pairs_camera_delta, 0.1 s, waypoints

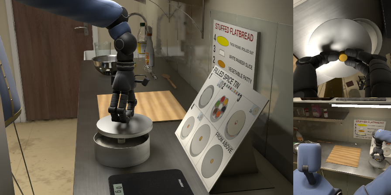R -75 79 1256, -2 98 21, -35 19 -92, 14, tips 0 -20 159, 15 16 160, -15 18 160. Base. Camera 560, -1 -95 -30

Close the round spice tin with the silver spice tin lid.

position x=-6 y=+20 z=-44 rotation rx=+0.1 ry=-0.2 rz=-0.8 grip=-14 thumb thumb_x=+0 thumb_y=+9 thumb_z=-4 index index_x=+0 index_y=-9 index_z=-5 middle middle_x=+0 middle_y=-7 middle_z=-3 | base forward=+0 left=+0 turn_left=+0.0
